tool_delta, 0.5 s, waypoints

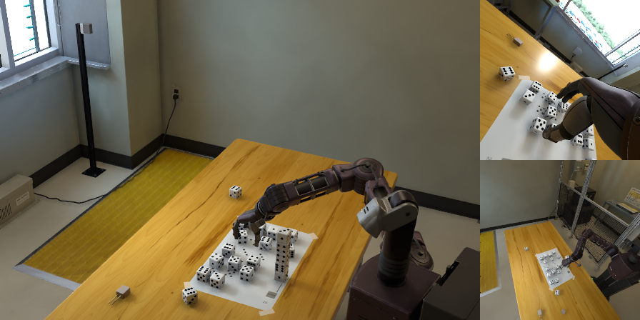R 46 1077 1521, 1 100 0, -80 1 60, 57, tips 13 4 104, 20 74 105, 5 74 105, -8 34 55, -18 33 50. Base. Camera 1261, 1 47 88, 100 -2 0

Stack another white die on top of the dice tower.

R641586601500501544501t500500500i500500500m500500501r500500499l500500500 B500500500
